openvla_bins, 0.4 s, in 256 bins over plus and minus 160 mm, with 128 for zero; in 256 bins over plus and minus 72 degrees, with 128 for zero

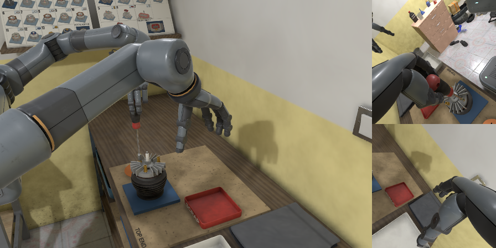R 28 29 682, 2 90 43, 68 -33 66, 96, tips 17 -13 122, 29 106 123, 6 107 125, -18 107 121. L -165 -55 1015, 2 90 43, -11 -43 90, 32, tips 17 -22 124, 26 -70 125, 6 -71 125, -13 -40 67. Base. Camera 738, -2 -90 -43

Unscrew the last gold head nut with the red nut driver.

128 128 128 128 128 128 255 128 128 128 128 128 128 128 128 128 128 128 128 128 128 127 128 115 121 25 129 115 125 127 134 126 128 134 126 128 128 126 128 128 128
